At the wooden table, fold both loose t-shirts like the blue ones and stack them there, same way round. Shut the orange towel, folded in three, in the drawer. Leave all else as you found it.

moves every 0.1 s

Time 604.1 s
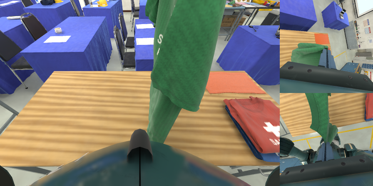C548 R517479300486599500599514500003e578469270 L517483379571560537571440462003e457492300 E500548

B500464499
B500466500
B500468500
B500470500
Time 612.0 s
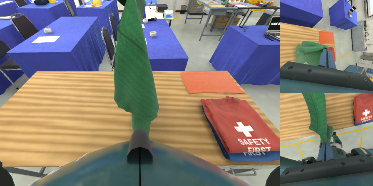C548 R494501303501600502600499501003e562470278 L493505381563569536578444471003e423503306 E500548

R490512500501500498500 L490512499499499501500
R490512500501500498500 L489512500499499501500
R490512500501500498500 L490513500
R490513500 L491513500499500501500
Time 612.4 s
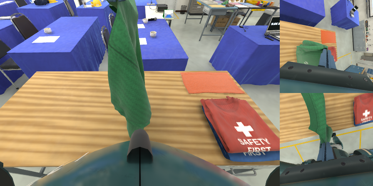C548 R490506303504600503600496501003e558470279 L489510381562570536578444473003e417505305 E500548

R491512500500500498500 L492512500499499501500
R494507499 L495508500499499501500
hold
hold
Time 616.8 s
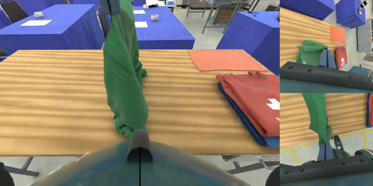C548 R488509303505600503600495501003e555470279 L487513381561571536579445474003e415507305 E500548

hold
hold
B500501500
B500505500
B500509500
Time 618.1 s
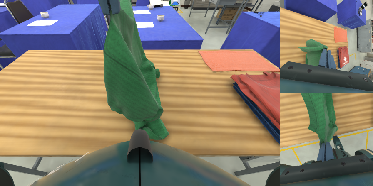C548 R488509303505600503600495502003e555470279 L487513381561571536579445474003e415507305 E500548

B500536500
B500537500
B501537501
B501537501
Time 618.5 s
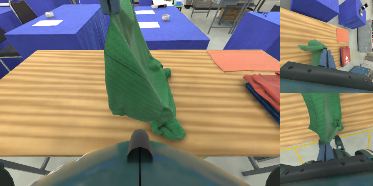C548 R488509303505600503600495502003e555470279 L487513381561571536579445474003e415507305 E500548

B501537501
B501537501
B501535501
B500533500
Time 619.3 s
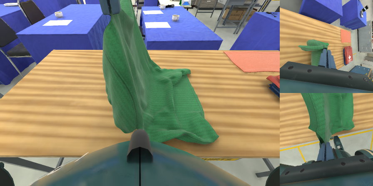C548 R488509303505600503600495502003e556470279 L487513381561571536579445474003e415507305 E500548

B500518500
B500514500
B500510500
B500506500
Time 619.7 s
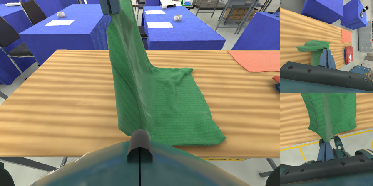C548 R488509303505600503600495501003e555470279 L487513381561571536579445474003e415507305 E500548

hold
hold
hold
hold
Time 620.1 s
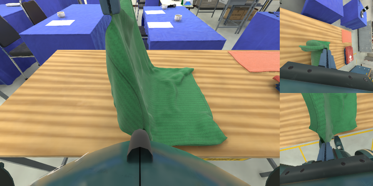C548 R488509303505600503600495502003e555470279 L487513381561571536579445474003e415507305 E500548

hold
hold
hold
hold
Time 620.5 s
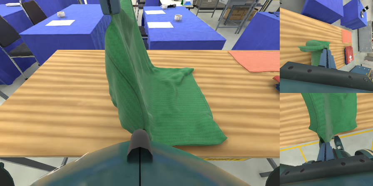C548 R488509303505600503600495502003e555470279 L487513381561571536579445474003e415507305 E500548

hold
hold
hold
hold
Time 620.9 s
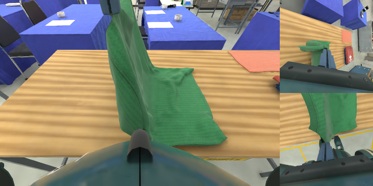C548 R488509303505600503600495502003e555470279 L487513381561571536579445474003e415507305 E500548

hold
hold
hold
hold
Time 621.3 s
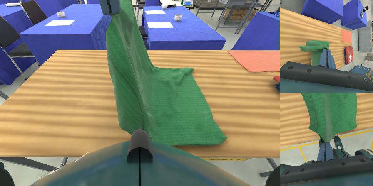C548 R488509303505600503600495502003e555470279 L487513381561571536579445474003e415507305 E500548

hold
hold
hold
hold
hold
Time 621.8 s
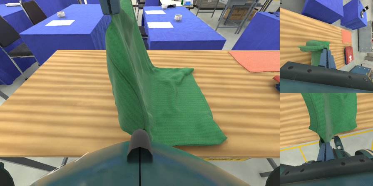C548 R488509303505600503600495502003e555470279 L487513381561571536579445474003e415507305 E500548

hold
hold
hold
hold
hold
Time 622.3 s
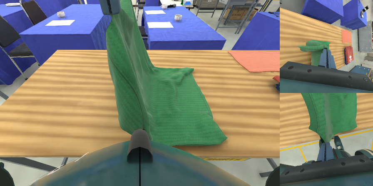C548 R488509303505600503600495502003e555470279 L487513381561571536579445474003e415507305 E500548

R495505497 L495505496499500501500
R490510493 L490510493498499502500
R487512491499500499500 L487512492498499503500
R487512492e490504505 L488512492498499503500
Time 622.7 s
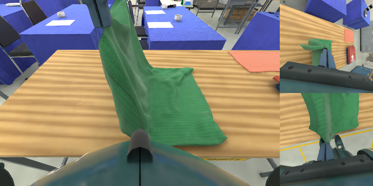C548 R483514300506600502600494502003e553471279 L483517378558574535581447476003e411508304 E500548

R488512492499501499500e491507509 L489512492497499503500
R488512492e490505507 L489512492497499503500
R488512492 L489511492497499503500
R488512492500500499500 L488511492498499503500
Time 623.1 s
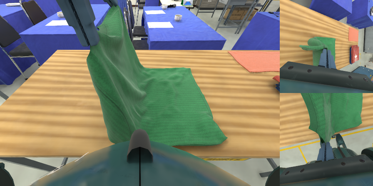C548 R478519296507600501600493501003e549473282 L478522375554577532584450480003e406509302 E500548

R488512492 L488512492498499503500
R487512492499500500500 L488512492497499503500
R488512492499500500500 L489512492497499503500
R489511493499501499500 L490511492498499503500
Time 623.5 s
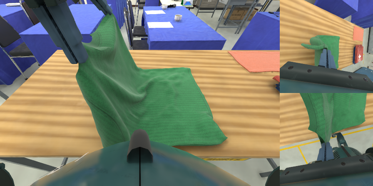C548 R473524293508600501600492501003e544474282 L473527371551580531586452482003e402511300 E500548

R493506495 L493507495
R497502498500500500500 L497502498499500500500
L501500500
hold
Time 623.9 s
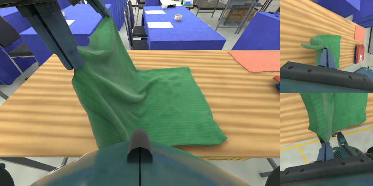C548 R471526292509600500600491500003e542474282 L471529370550581530587453483003e400512299 E500548

hold
hold
R501499500
L501500500 B500501500
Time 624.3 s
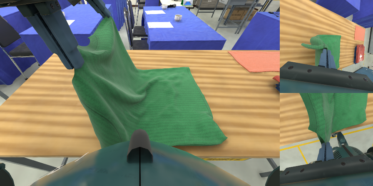C548 R472525292509600500600491500003e542474282 L472529370550581530587453483003e400512299 E500548

R502500500 L502500500 B500502500
R503500500 L503500500 B500503500
R505500500 L504500500 B500504500
R506500500 L506500500 B500506500
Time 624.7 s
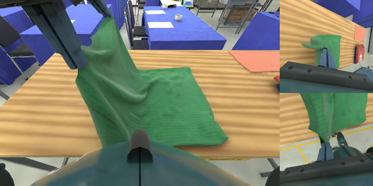C548 R473526292509600500600491500003e544474282 L473529370550582530587453483003e401512299 E500548

R507500500 L507500500 B500507500
R507500500 L507500500 B500508500
R509500500 L509499500 B500509500
R511500500 L510499500 B500510500
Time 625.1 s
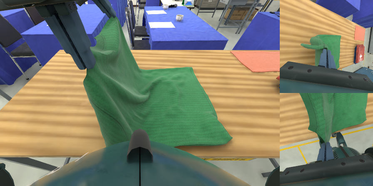C548 R477526292508600500600492500003e547474283 L477529370550581530587453483003e403511301 E500548

R511500500e511497497 L511500500e507495502 B500511500
R512499500 L512500500 B500513500
R513499499 L513500500 B500514500
R513500500 L513499500 B500514500
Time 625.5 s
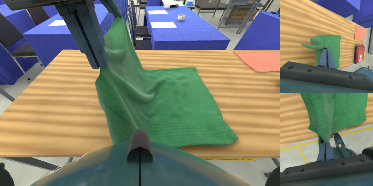C548 R483525292509600500600491500003e553473282 L482529370550581530587453483003e407510302 E500548

R514500500 L514500500 B500514500
R515500500 L516500500 B500515500
R516500499 L516500500 B500516500
R516500500 L515500500 B500516500
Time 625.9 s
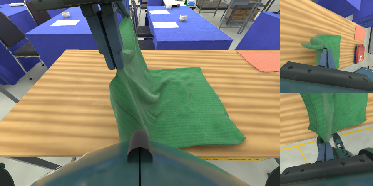C548 R488525292508600500600492500003e559473282 L488529370550581530587453483003e410509304 E500548

R516500500 L516500500 B500516500
R517500500e516499497 L517500500 B500516500
R517500500e516499496 L516500500 B500517500
R516500499e516500497 L516499500 B500517500
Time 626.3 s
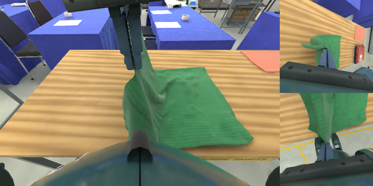C548 R496526292508600500600492500003e566473282 L496529370550581530587453483003e415508306 E500548

R516500499e515501498 L516499500 B500517500
R516499500e515502498 L517500500 B500516500
R516499500e515502498 L516500500 B500516500
R516500500e515502497 L515500500 B500516500
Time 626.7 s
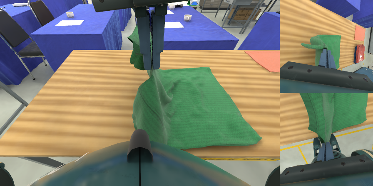C548 R504525292508600500600492500003e574473281 L504529370550581530587453483003e422507307 E500548

R515500500 L514500500 B500515500
R514500500 L514500500 B500514500
R514500499 L515500500 B500514500
R513500499 L513500500 B500513500
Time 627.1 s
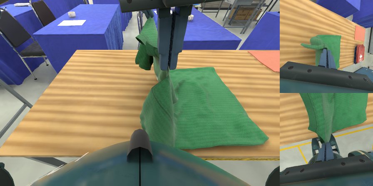C548 R509525292508600501600492500003e579475280 L509529370550581530587453483003e426507308 E500548

R511500500 L511500500 B500512500
R511500500 L511499500e510495500 B500511500
R510500500499500500500 L511500500 B500510500
R509499500 L509500500 B500509500
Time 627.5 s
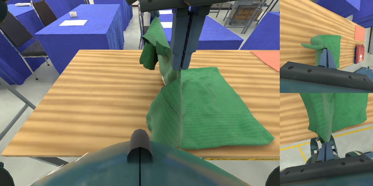C548 R514525292508600500600492500003e584476279 L514528370550581530587453483003e430505309 E500548

R508500500 L507500500 B500508500
R507500500 L506500500 B500507500
R505500499 L505500500 B500505500
R504500499 L504500500 B500504500
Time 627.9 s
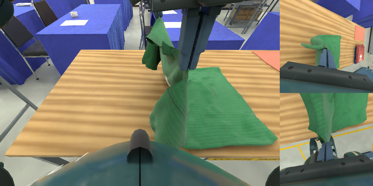C548 R517525292509600500600491500003e587477278 L517528370550581530587453483003e433505309 E500548

R503500500 L503500500 B500503500
L502500500
hold
hold
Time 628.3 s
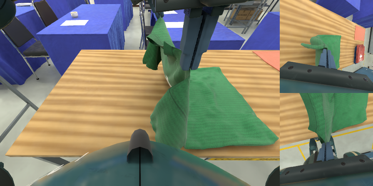C548 R518525292509600500600491500003e587477278 L518529370550581530587453483003e433505309 E500548

hold
R500499500
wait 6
R498506504 L498502504501500500500
R495511508501500499500 L495503508
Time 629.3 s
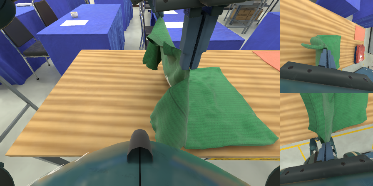C548 R517526293508600500600492500003e587477279 L517529371550581530587453483003e433506309 E500548

R494514510 L493504510502500500500
R494513510502500499500 L494504509
R494513510 L495504508502500500500
R494513510501500499500 L495504509502500500500
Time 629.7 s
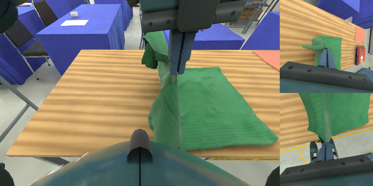C548 R515532297510599502599490500003e584478282 L515531375550580532587454481003e432507310 E500548

R494513510501500499500 L494505510502500500500
R494513510502500499500 L493505510502500500500
R494513510 L493504509502500500500
R494512510502500499500e491500504 L494504509502500500500
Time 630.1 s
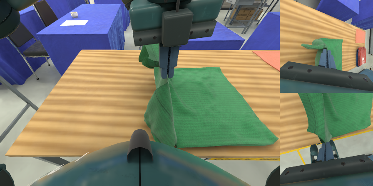C548 R512538302511599504599489500003e580480286 L512533379550579534587454480003e431509310 E500548

R494512510 L494505509502500500500
R493512510502500500500 L493506509502499500500
R494513510502500499500 L494506510502499500500
R494513510 L494505510502500500500
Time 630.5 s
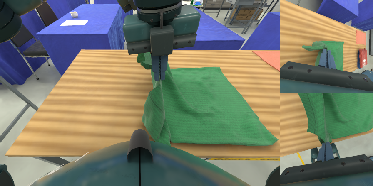C548 R510543305512599506599488499003e576480288 L509535382550579537587455479003e430511311 E500548

R494513510501500499500 L494505509502500500500
R494512510502500499500 L494505509502500500500
R494512510 L494506510502500500500
R494512510501500499500 L494506510502500500500
